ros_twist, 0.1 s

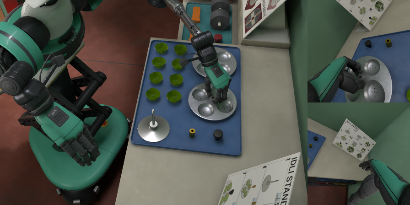R 447 -394 319, 0 0 -100, 99 -10 0, 96, tips 15 -12 123, 21 106 124, 4 106 125, -13 107 122, -28 104 102. L 654 111 41, 0 -1 -100, -90 43 0, 21, tips 15 -29 124, 23 -64 125, 7 -65 125, -10 -40 66, -21 -39 60. Base. Camera 827 -714 1073, -28 54 -79, 90 44 -1

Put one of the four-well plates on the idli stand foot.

right_twist: {linear: {x: 0.000, y: 0.000, z: 0.000}, angular: {x: 0.00, y: 0.00, z: 0.00}}
right_gripper: {position: 0.096}
right_thumb: {thumb_x: 0.000, thumb_y: 0.000, thumb_z: 0.000}
right_index: {index_x: 0.000, index_y: 0.000, index_z: 0.000}
right_middle: {middle_x: 0.000, middle_y: 0.000, middle_z: 0.000}
right_ring: {ring_x: 0.000, ring_y: 0.000, ring_z: 0.000}
right_little: {little_x: 0.000, little_y: 0.000, little_z: 0.000}
left_twist: {linear: {x: 0.000, y: 0.000, z: 0.000}, angular: {x: 0.00, y: 0.00, z: 0.00}}
left_gripper: {position: 0.017}
left_thumb: {thumb_x: 0.001, thumb_y: -0.010, thumb_z: -0.001}
left_index: {index_x: 0.000, index_y: 0.019, index_z: -0.001}
left_middle: {middle_x: 0.004, middle_y: 0.026, middle_z: 0.003}
left_ring: {ring_x: -0.009, ring_y: 0.003, ring_z: 0.000}
left_little: {little_x: 0.009, little_y: 0.000, little_z: 0.005}
cmd_vel: {linear: {x: 0.000, y: 0.000}, angular: {z: 0.00}}
